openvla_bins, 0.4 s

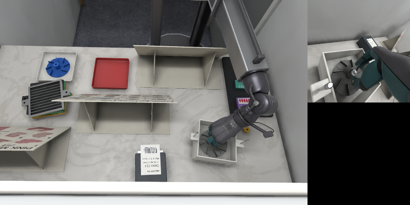R 248 146 807, -3 40 92, -88 43 -21, 34, tips 15 23 122, 23 72 123, 6 72 123, -8 31 78, -18 32 70. Base. Camera 902, 3 -40 -92

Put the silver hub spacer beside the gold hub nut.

128 131 136 126 126 129 92 128 128 128 128 128 128 128 128 128 128 128 128 128 128 128 128 128 128
